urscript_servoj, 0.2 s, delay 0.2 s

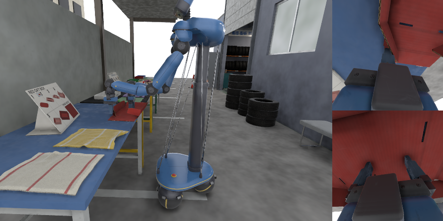R joints -19 11 93 0 -104 22, 481 -76 815, 1 0 -100, -5 -100 0, 94. L joints -5 28 74 0 -102 -90, 597 167 848, 1 0 -100, -100 9 -1, 0. Torso joints 681. Base. Camera 195 1505 1232, -2 -97 -26, -100 1 3
servoj([-0.3367, 0.1974, 1.6166, -0.0035, -1.8077, 0.3845]) # right
rq_move(1) # right
servoj([-0.0923, 0.4836, 1.2933, 0.0040, -1.7731, -1.5644]) # left
rq_move(255) # left
set_torso([0.681])
set_base([0.000, 0.000, 0.0000])

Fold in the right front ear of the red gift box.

servoj([-0.3405, 0.1934, 1.5860, -0.0068, -1.7799, 0.3823]) # right
rq_move(0) # right
servoj([-0.1496, 0.3995, 1.4248, 0.0046, -1.8267, -1.5077]) # left
set_torso([0.680])
set_base([0.000, 0.000, 0.0001])
